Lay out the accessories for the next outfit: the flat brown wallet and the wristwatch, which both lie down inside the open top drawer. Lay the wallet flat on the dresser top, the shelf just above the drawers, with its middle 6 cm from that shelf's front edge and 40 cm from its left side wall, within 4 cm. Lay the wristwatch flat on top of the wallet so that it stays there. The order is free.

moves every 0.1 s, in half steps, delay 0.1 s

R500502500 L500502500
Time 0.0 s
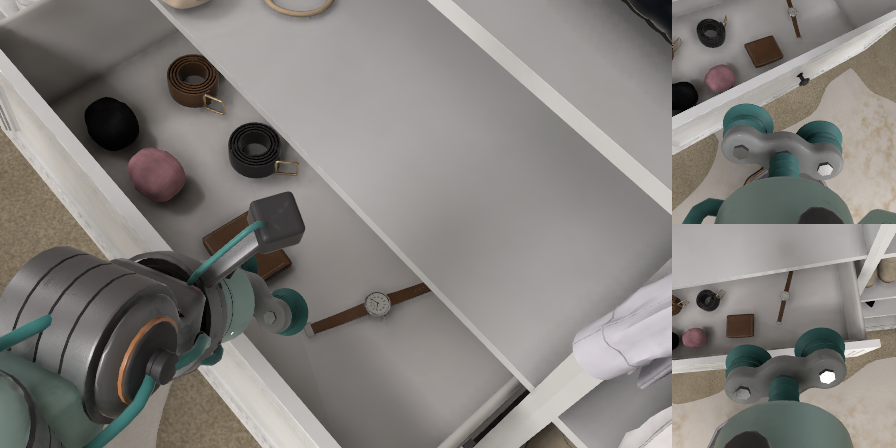C561 R501628311542577548575500434040e412609281 L405654394569572491497490401040e306636430

R500496500 L500496500
R500484500e502482496 L500482500e500480497
R499468498e500464497 L499466498e499462498
R499456498e502456496 L499456498e500454497
R497454500e503458495 L499456498e500454497
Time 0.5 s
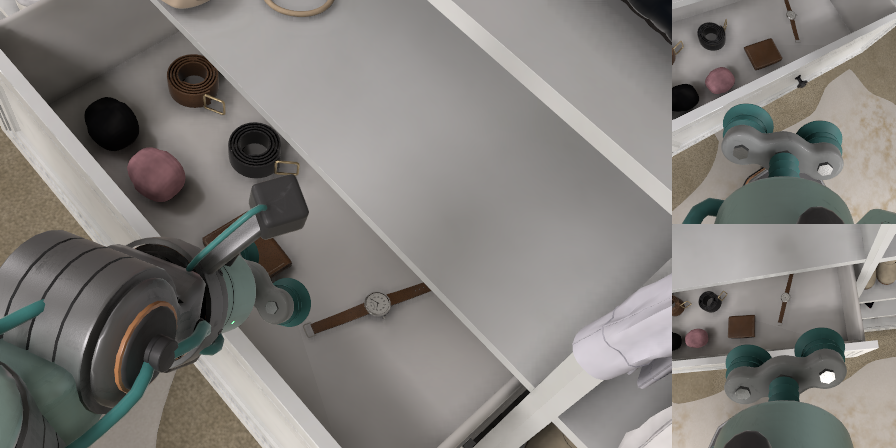C561 R501622311542577548575500434040e412606281 L404648394569572491497490401040e306632430

R500460500e502458499 L500462500e502458499
R500474500e497462505 L501474502e500464503
R501492502e497480505
hold
hold
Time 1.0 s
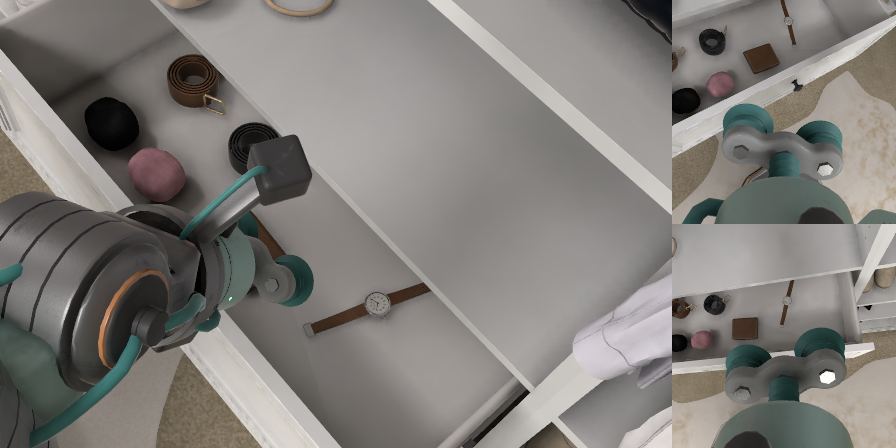C561 R501615312542577548575501434040e412596281 L404641394569572491497490401040e306622430

hold
hold
R504520510498502501500
R510542523496504501500
R519562539496506501500
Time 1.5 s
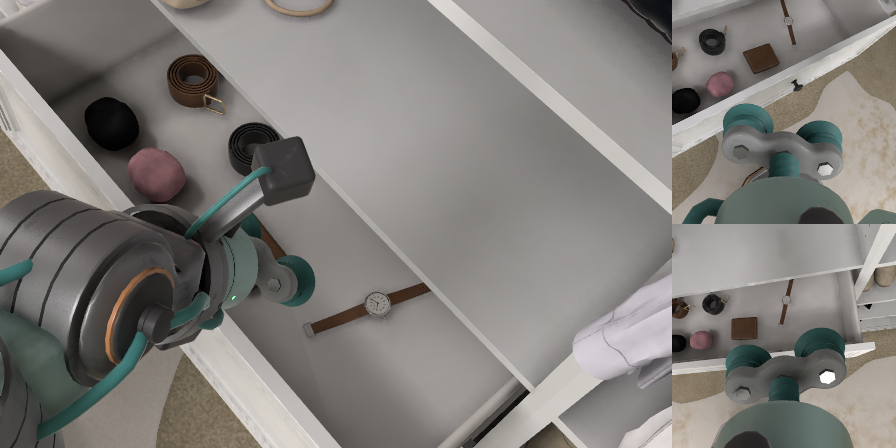C561 R502617313542578547574500433040e412596283 L404640394569572491497490401040e306622430

R524576548494508502500
R528586550494508502500
R529592551494508502500
R528596550495508504500
R525596550495508504500
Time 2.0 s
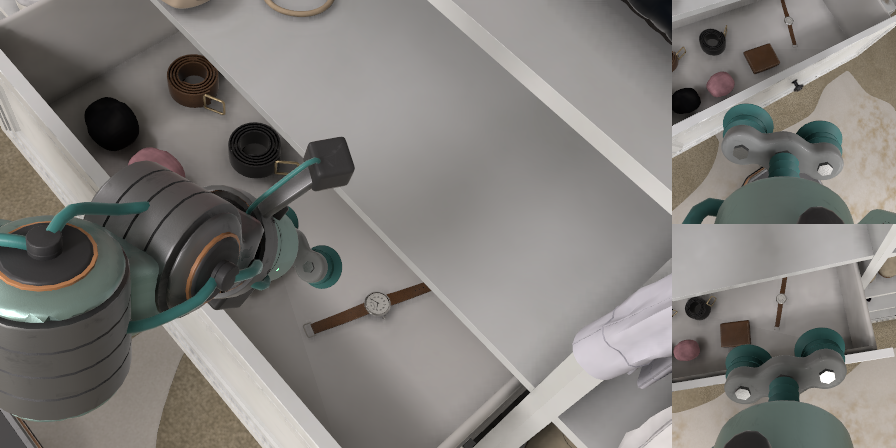C561 R508637325543581541570499429040e414601301 L404641395569572491497490401040e306622430

R522598550497508505500
R517600549497508505500
R513600548500508506500
R507602547500508506500
R501604547498506507500
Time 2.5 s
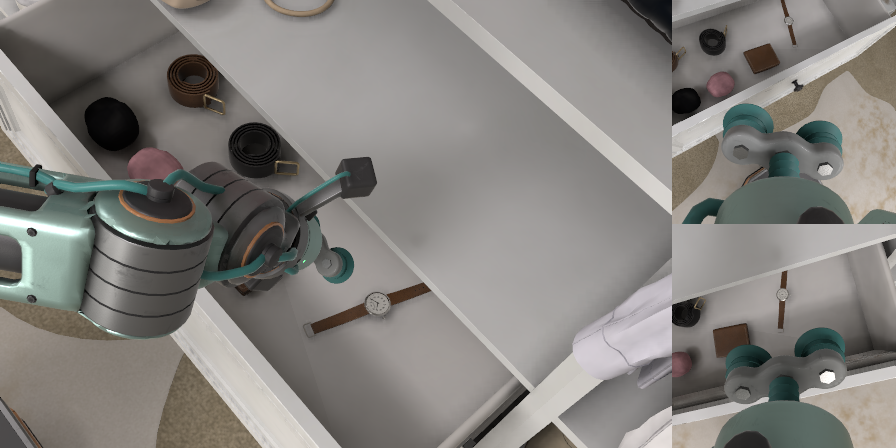C561 R513666339541584535564501423040e419610317 L405641395569572491497490401040e306622430

R497602545498506507500e509526532
R490602543498508507500e507516517
R484600543497508508500e507518517
R479600545495508510500e510522520
R476600545495506510500e511524522
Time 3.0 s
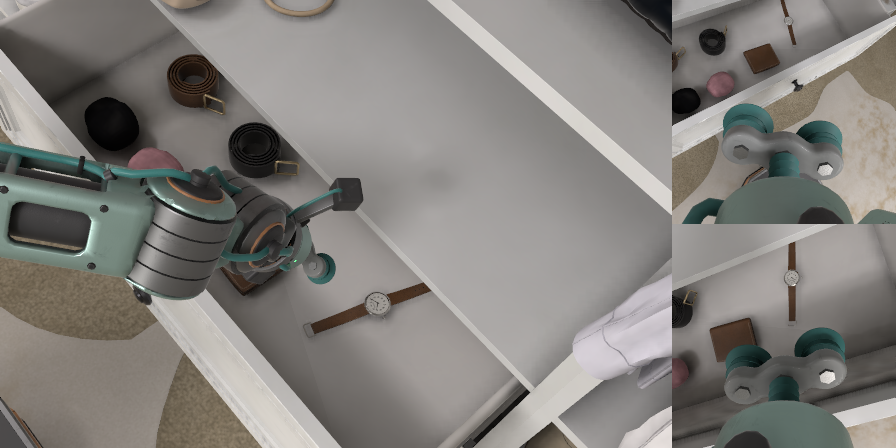C561 R511693351536588530559504419040e422618325 L404640394569572491497490401040e306622430

R473598545495506510500
R472600546494508511500e512536529
R470600545492508512500e518534524
R469598543493508514500
R470596545492508515500
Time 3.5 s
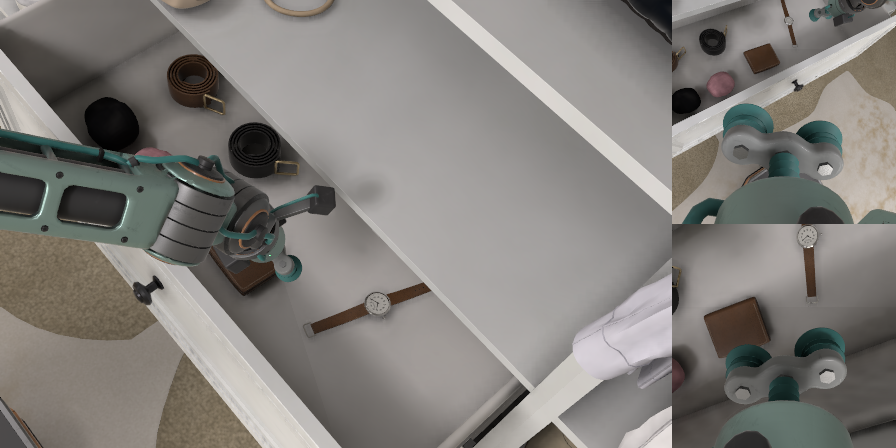C561 R503720363528593523553505415040e427627332 L404640395569572491497490401040e306622430

R470598548490508516500
R471598549489508515500
R471598549488506516500
R474596552489506518500
R477594552489508518500
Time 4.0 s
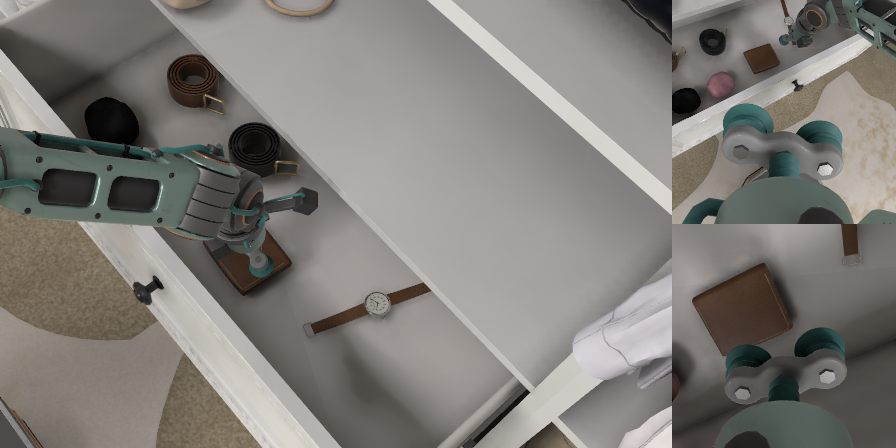C561 R495746376514598511546503411040e433643341 L404641395569572491497490401040e306622430

R481588551489508515500
R486578544489506512500
R489564533492504509500
R493548522497502505500
R496526511
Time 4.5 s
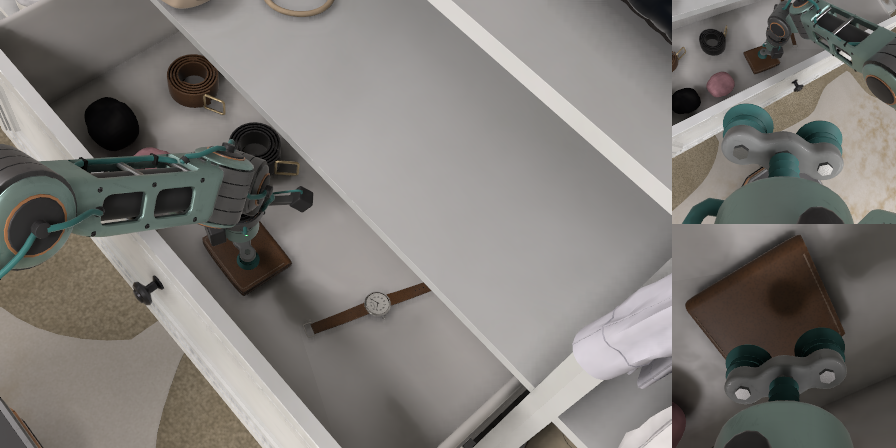C561 R491766388502600502541500409040e442666344 L405641395569572491497490401040e306622430

R497510503500500500500
L499502498
hold
R500504500500500500460
R498518501498502501500
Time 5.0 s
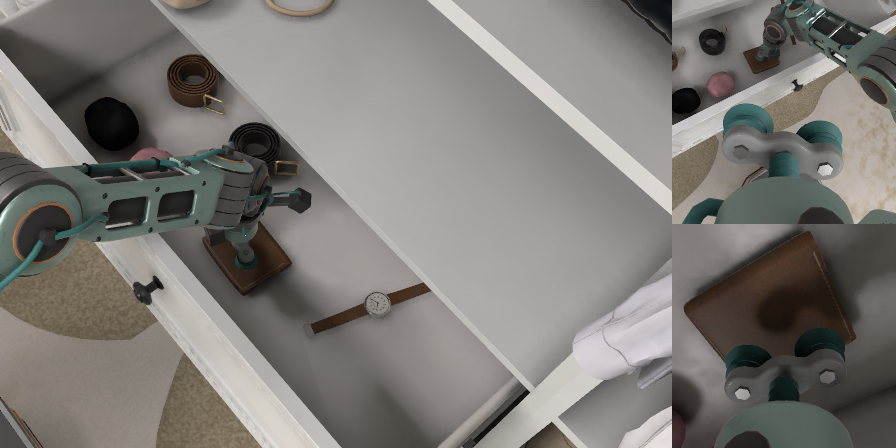C561 R491768389502600501541500409040e443669345 L404641394569572491497490401040e306622430

R494532502
R493536501500500503500
R496530501500500503500
R497522500
R499516498
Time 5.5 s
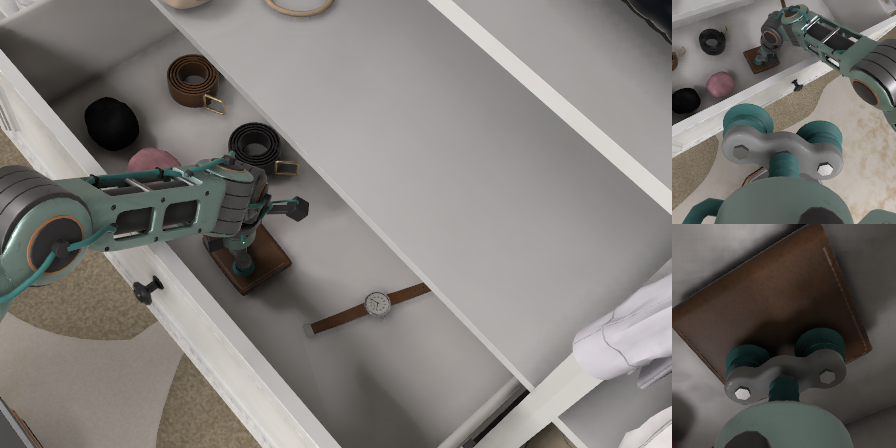C561 R490775389500600500540500408000e444675345 L405641394569572491497490401040e306622430

R500508500
R500508500
hold
hold
R499494498
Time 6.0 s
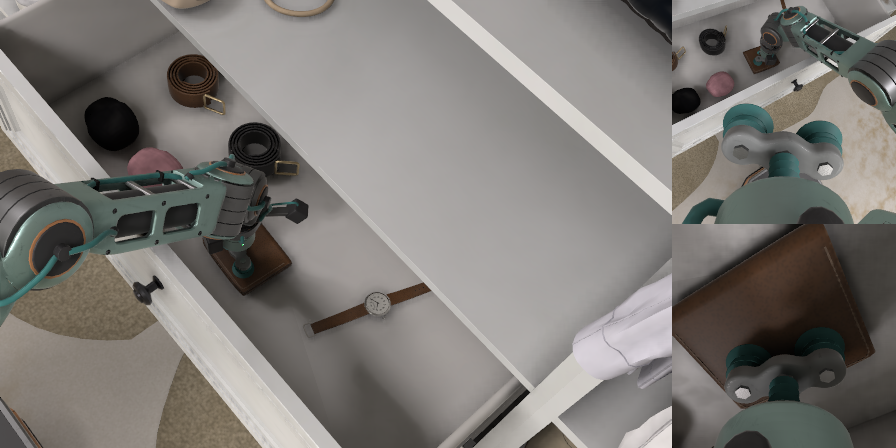C561 R489776389500600500540500408000e445676344 L404640394569572491497490401040e306622430

R497478497
R493454495502500496500
R486436493503500495500
R479418489506498495500
R477406489508498493500e460394490
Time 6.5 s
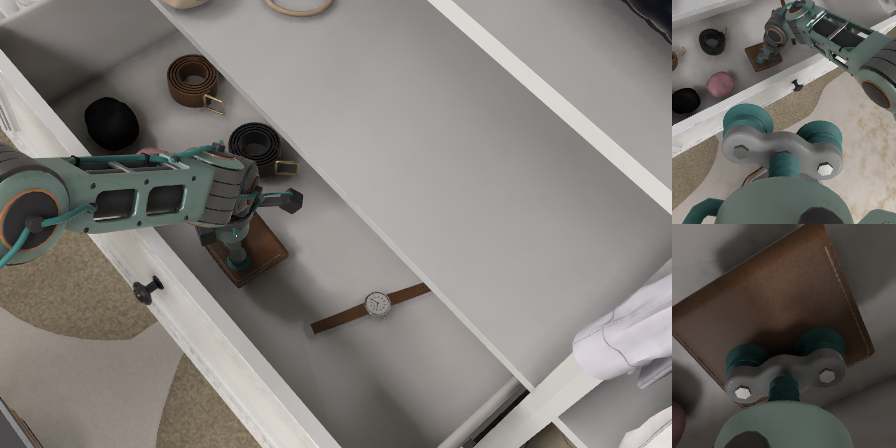C561 R487765388503600503540501408000e440666346 L404641394569572491497490401040e306622430

R481402490506498492500e468390475
R482400495506498492500e471400470
R489398499508498493500e468412470
R494396505506496495500e474422464
R498396510505496493500e477432464
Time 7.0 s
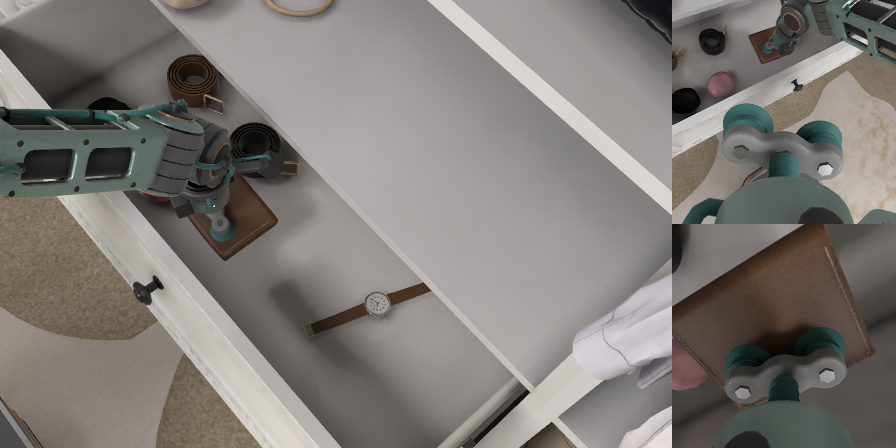C561 R483738386510599510542505410000e431640341 L404640394569572491497490401040e306622430

R502398511505498493500
R506402516505496493500
R511406522505496493500
R519422528506498495500
R529438536505498496500
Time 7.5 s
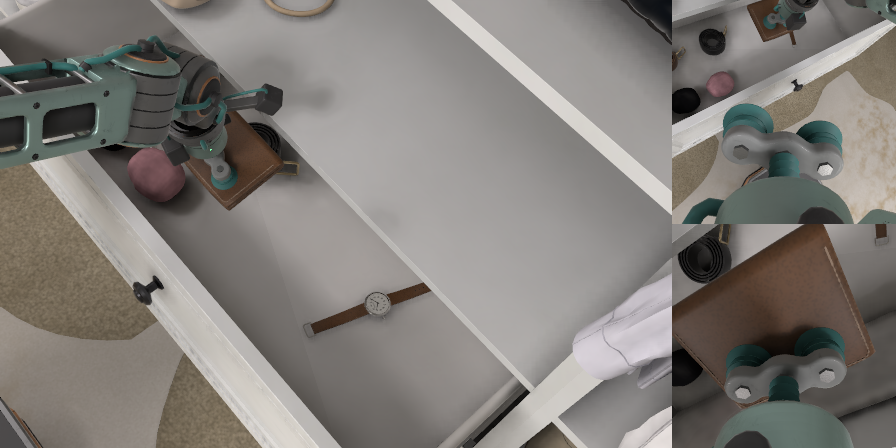C561 R484711391516598515546506411000e424626333 L404640394569572491497490401040e306622430

R544458547502498496500
R556472557502498496500
R558484563503498495500
R557492562
R546502550
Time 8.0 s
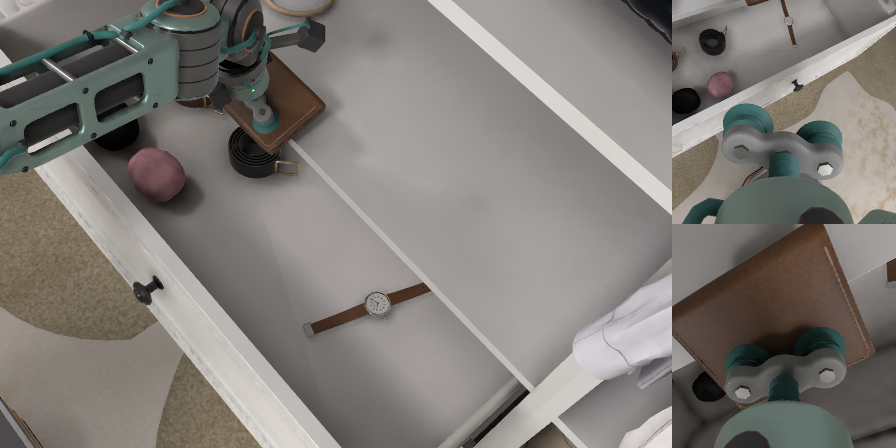C561 R497701405519597517547506412000e434635335 L404641394569572491497490401040e306622430

R535512536503500497500
R523518523
R511520512
R505518506
R501514502
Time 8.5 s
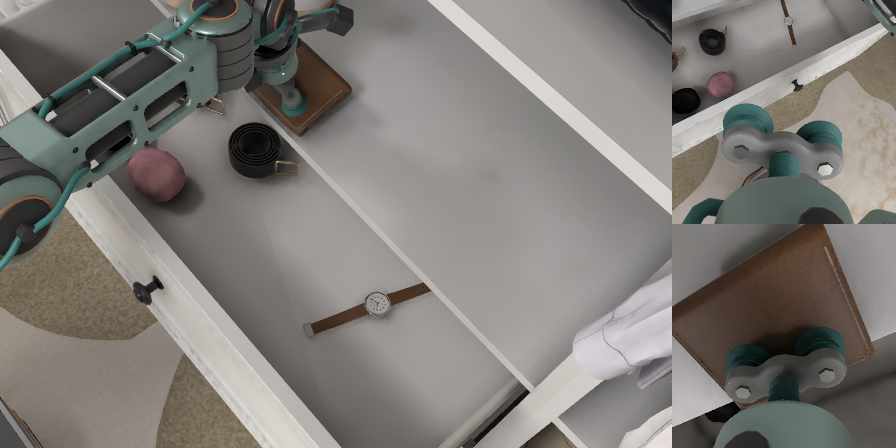C561 R504704412520596518547507412000e443651338 L404641394569572491497490401040e306622430

R500508500
R500504500
hold
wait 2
R500504500500500500530
hold
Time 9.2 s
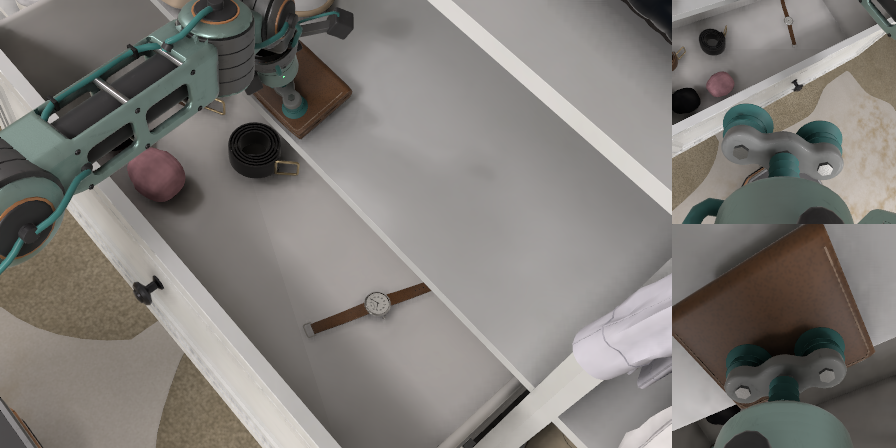C561 R504705413520596518547507412000e443652339 L404641394569572491497490401040e306622430

hold
hold
R500500500
R496490493502502499500
R491484484503504500500
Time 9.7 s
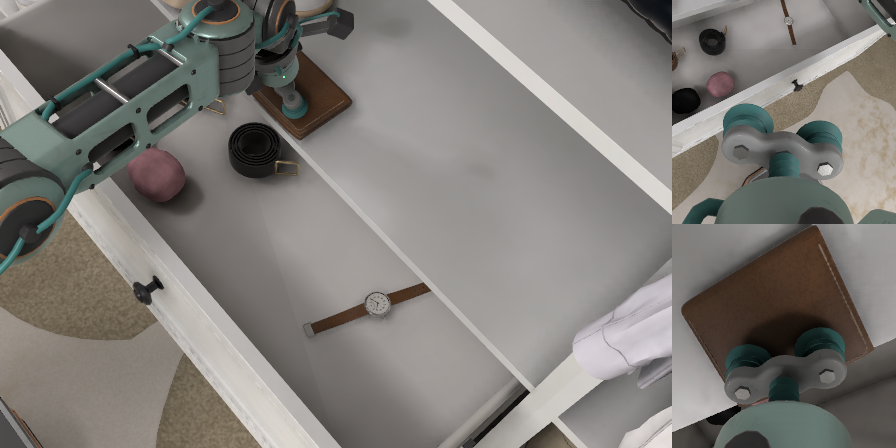C561 R504705413520596519547507412040e443652339 L405641395569572491497490401040e306622430

R479488468506512500500
R469502450510518502500
R465520433514526504500
R467538426514532507500
R476554430511534509500
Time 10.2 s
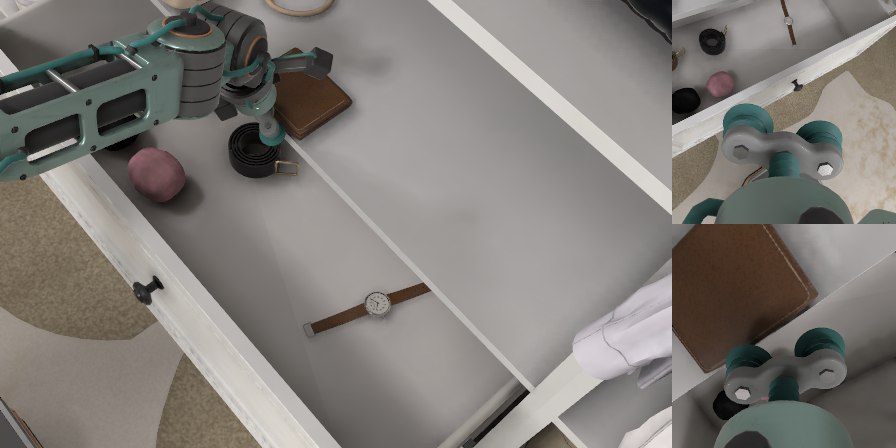C561 R498705402522595523535514407040e434634334 L404641395569572491497490401040e306622430

R490562440506536513500
R503568452503536516500
R513570460500536516500
R518568466498534515500
R520564469498534515500
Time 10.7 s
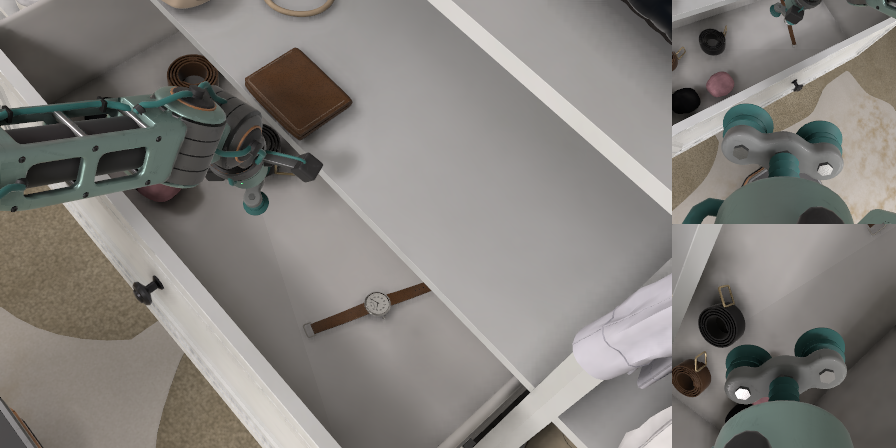C561 R497723386518596521498522402040e435630330 L405641394569572491497490401040e306622430

R522562470496534514500
R522562467496536514500e543532489
R520560469496536514500e542532487
R520558469496536511500e537534491
R520558469495536510500
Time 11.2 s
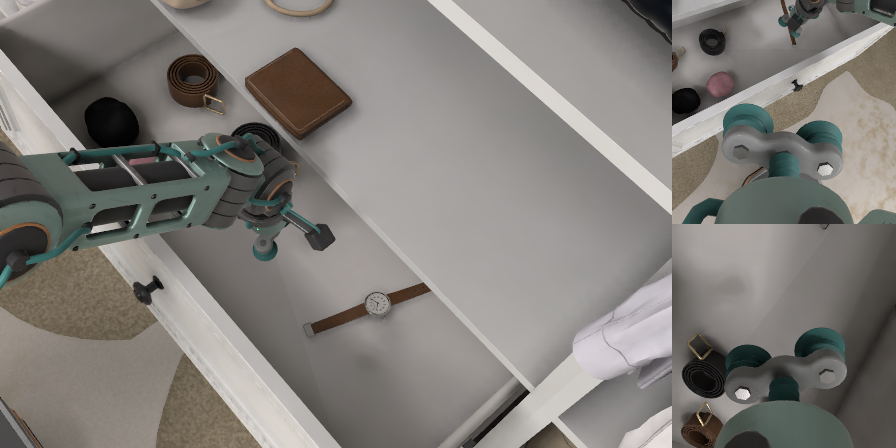C561 R503739378511599513463516408040e447640328 L405641394569572491497490401040e306622430

R520558469494536511500
R522558470494534511500
R522560470494534511500
R522562470494536511500
R523562469492536509500
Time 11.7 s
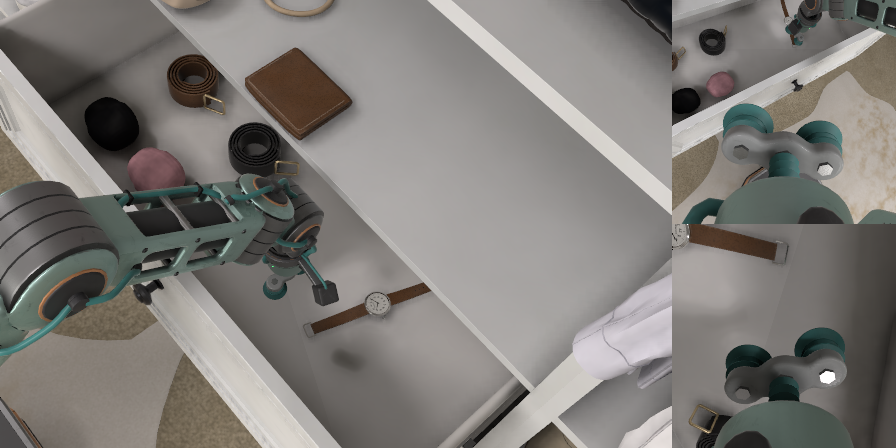C561 R508754370503600505434506425040e456652327 L404641394569572491497490401040e306622430

R522560470491536508500
R520558472491536508500
R519554476492530507500
R517546480493524504500
R509528489496514501500
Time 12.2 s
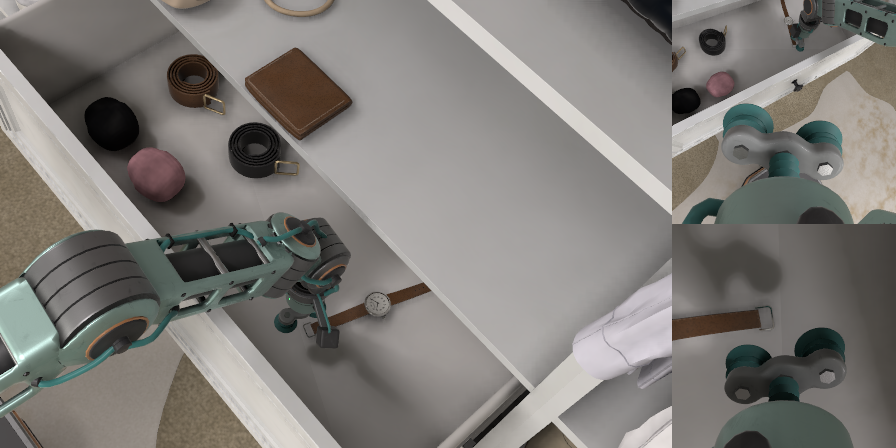C561 R514769362496600497414495449040e463668324 L405641394569572491497490401040e306622430

hold
hold
hold
R503518495498506501500
R508536491497510503500
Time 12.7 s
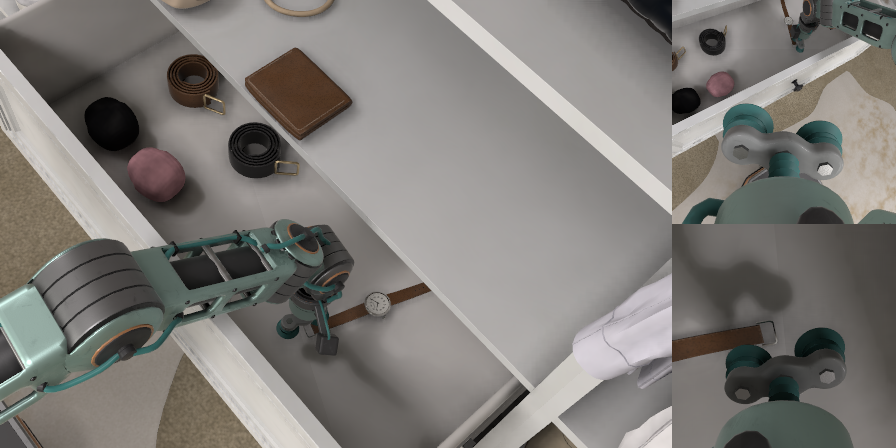C561 R515771361495600496412494453040e464672324 L404640394569572491497490401040e306622430

R508538491497510503500
R506530495498506501500
R503522497
R499516498500502500500
R493508498498502501500
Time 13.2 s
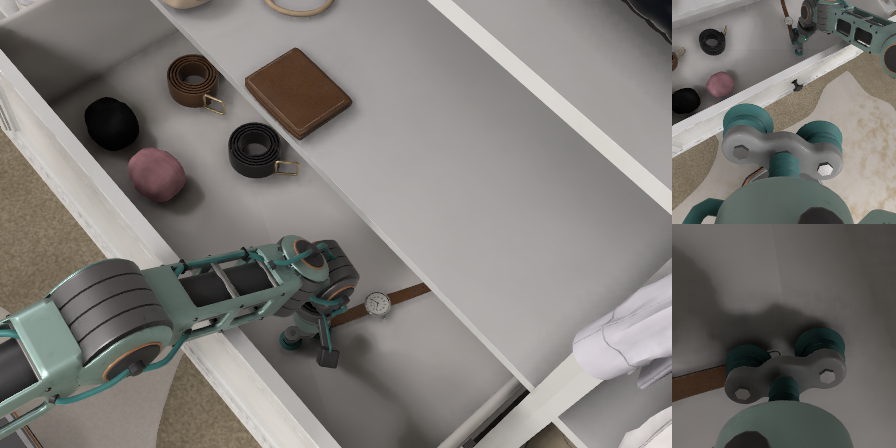C561 R516779360493600494409491459040e465681324 L405641394569572491497490401040e306622430

R486504493495500504500
R477500489492500507500
R468496485491500511500
R460496482488500513500
R456496480486500515500
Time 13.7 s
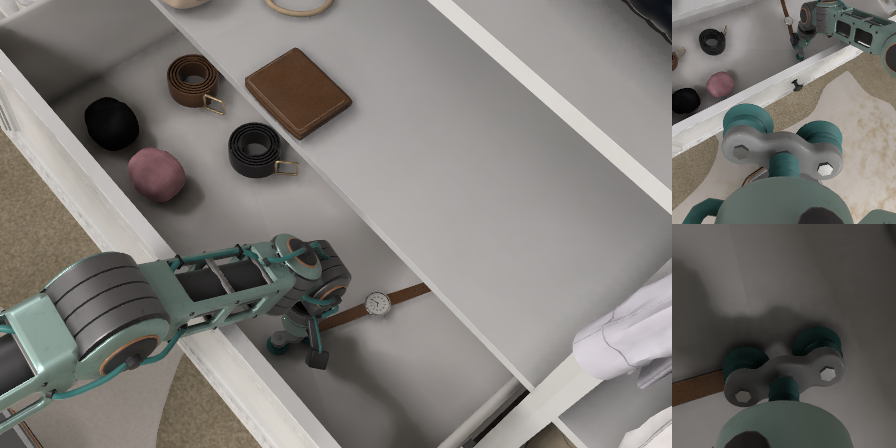C561 R510779357487598489410483460040e465679324 L404641394569572491497490401040e306622430

R459496483488500513500
R464496486489500512500
R472498487491500511500
R482498492495500507500
R497490500498500501500
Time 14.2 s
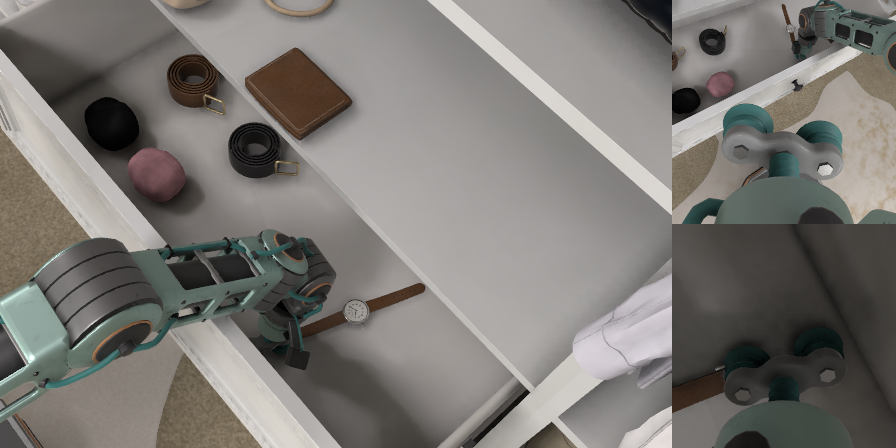C561 R501778353477595479412470462040e463675326 L404641394569572491497490401040e306622430

R514482509505500496500
R531478520511500488500
R545482530515500481500
R554488535520500477500
R556496536521500476500
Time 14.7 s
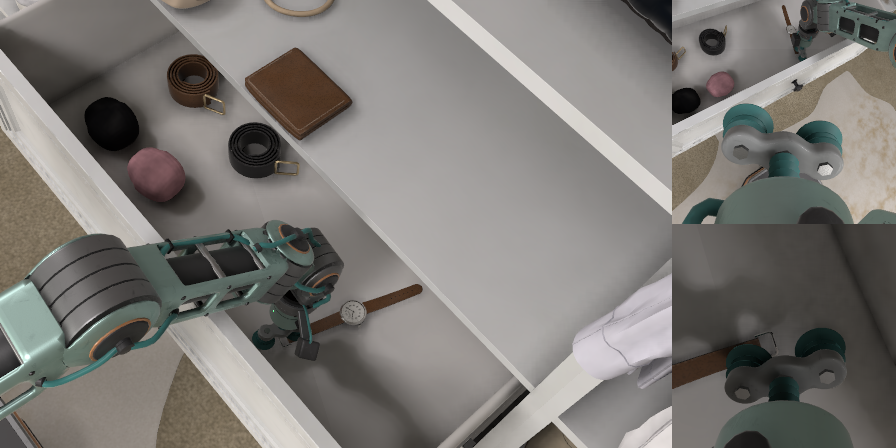C561 R508773358486598487410482460040e463672326 L404641394569572491497490401040e306622430

R550506533518500479500
R538512525514500485500
R520510514509500492500
hold
hold
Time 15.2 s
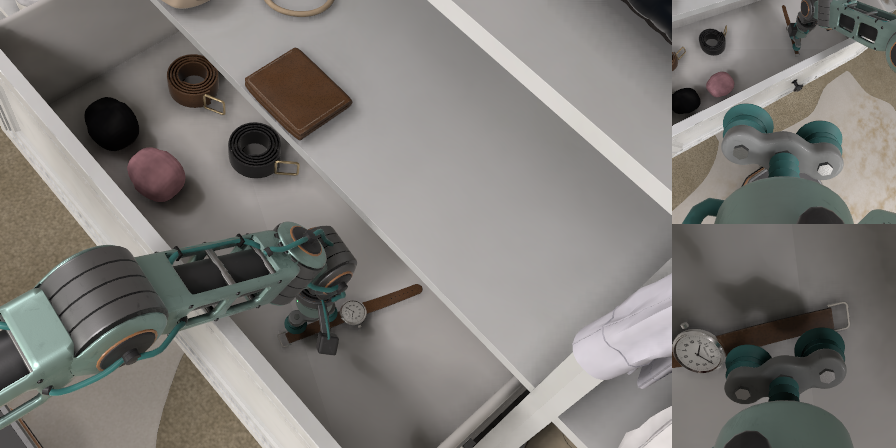C561 R518774364499600500409500459040e465675324 L405641394569572491497490401040e306622430

hold
hold
R500504500
R500506500
hold
hold
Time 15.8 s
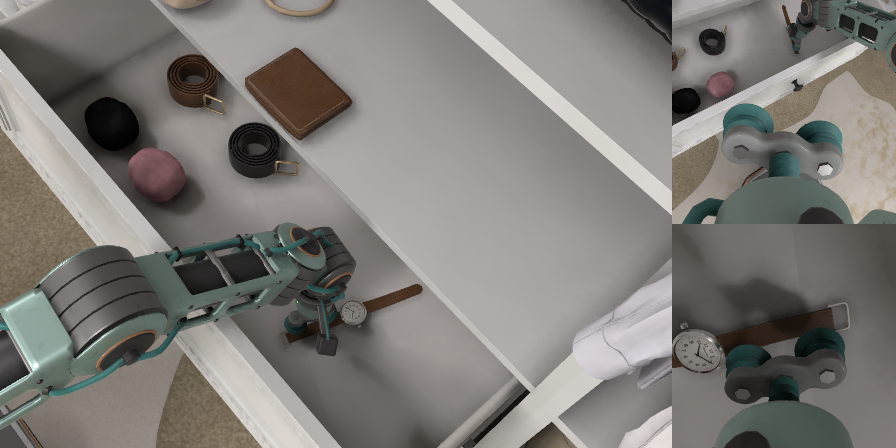C561 R518774364500600500409500459040e465676324 L405641394569572491497490401040e306622430

hold
R517506504502498496460
R534512508503498492500
R539514508503498492500
R535512507503500492500
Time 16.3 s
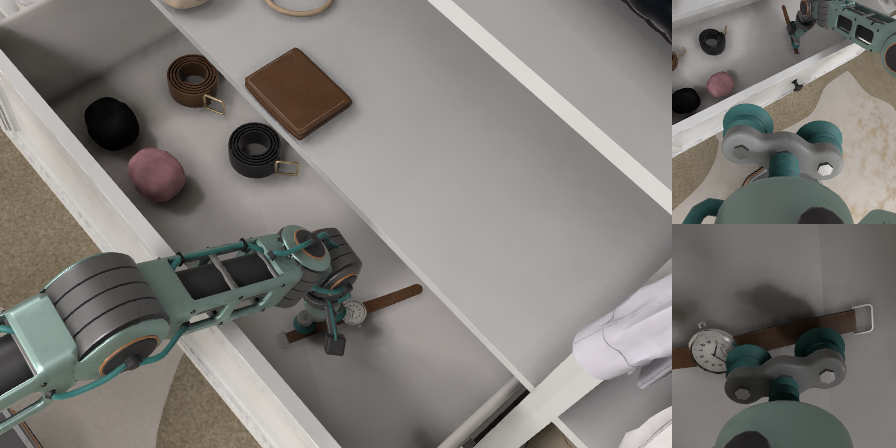C561 R522775365503600502409504458000e465679324 L404641394569572491497490401040e306622430

R527512506503500492500
R517514504
R508514503
R504514502502500499500
hold
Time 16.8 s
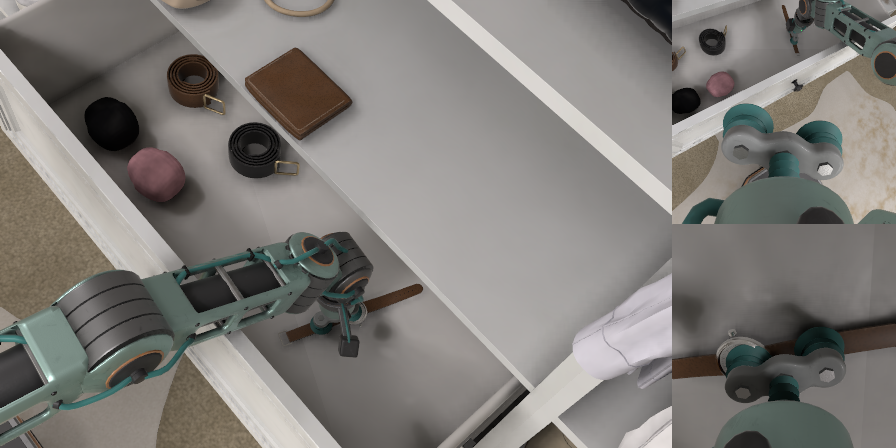C561 R527778366508600504410508458000e465687324 L404641394569572491497490401040e306622430

hold
hold
R496490498
R490474501498504501500
R477452504503514500500
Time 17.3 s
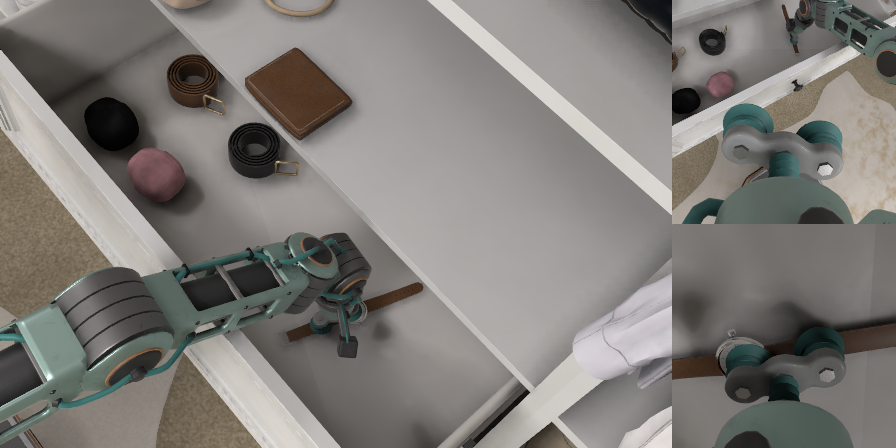C561 R527777366509600504409509459000e465686324 L405641394569572491497490401040e306622430

R459436504506522500500
R447420509506530500500e488386489
R441412517506534500500
R440408523505538503500
R442408525507538505500
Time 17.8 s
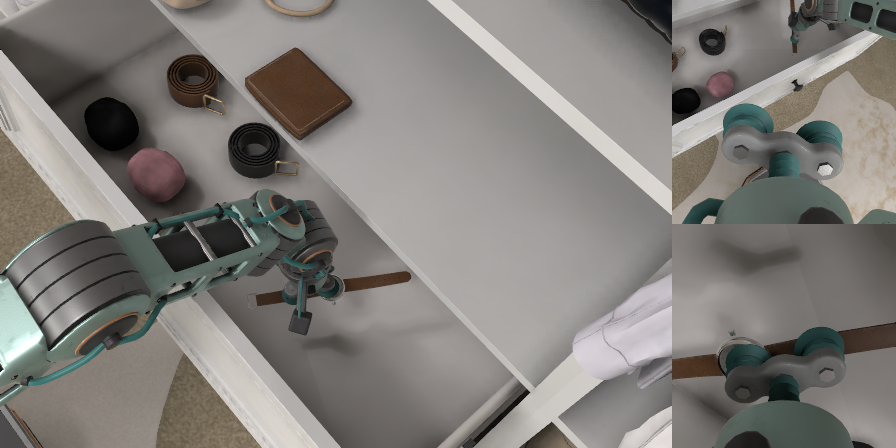C561 R515757370512599507402513483000e462660323 L404641394569572491497490401040e306622430

R443410523507538505500
R442412522507538505500
R439414522507538505500
R440416523508538503500
R444414530511538504500
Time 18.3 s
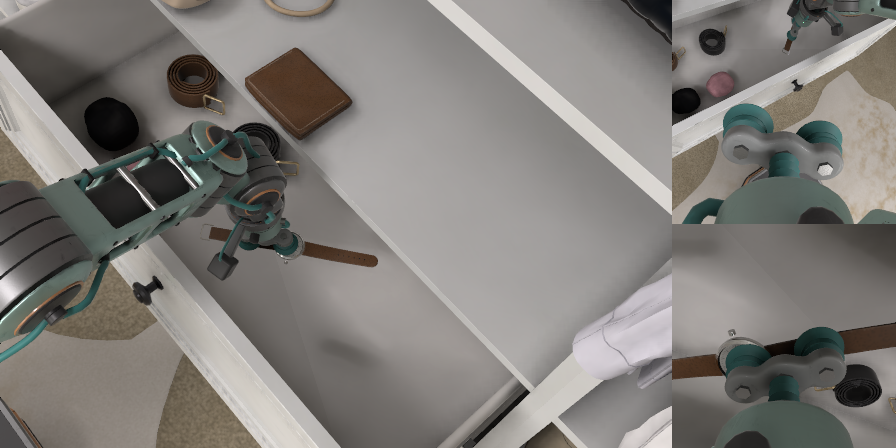C561 R499733376513599510402511519000e454638318 L404641394569572491497490401040e306622430

R452412539511536504500
R468412552510532502500
R485418564511528501500
R504428577511524501500
R520440586510522502500
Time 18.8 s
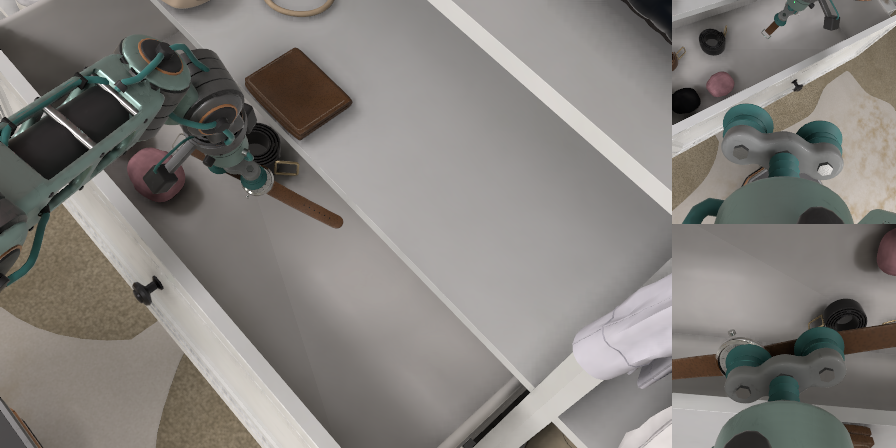C561 R490711387516598515412508546000e445627318 L404640394569572491497490401040e306622430

R530454591510518502500
R533468589510514502500
R529486576510512502500
R525502558508510501500
R517514538506506500500
